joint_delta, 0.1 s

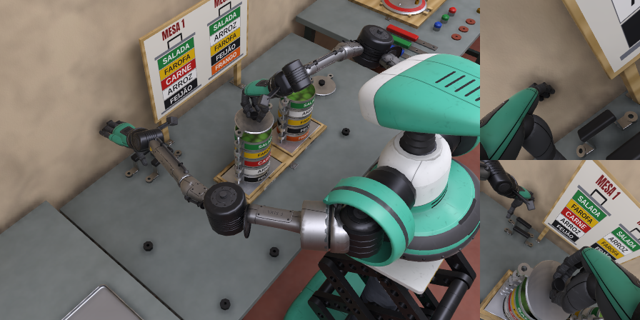R joints 103 22 -77 109 59 -97 81, 488 30 265, 5 2 -100, 100 -1 5, 17, tips 14 29 124, 21 60 126, 4 60 125, -13 54 122, -28 56 110. L joints 89 30 -86 45 69 -33 19, 790 262 113, 27 -1 -96, -96 8 -27, 96, tips 15 31 112, 21 -123 112, 4 -124 114, -13 -124 110, -30 -120 89. Torso joints 217. Base. Camera -93 790 1201, 41 -50 -76, -77 -64 0

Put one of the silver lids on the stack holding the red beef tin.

R494501495497494507498485t500512497i499491497m500495498r500500500 L501475510456535490455500t500500500i500500500m498491496r499490494l500500500
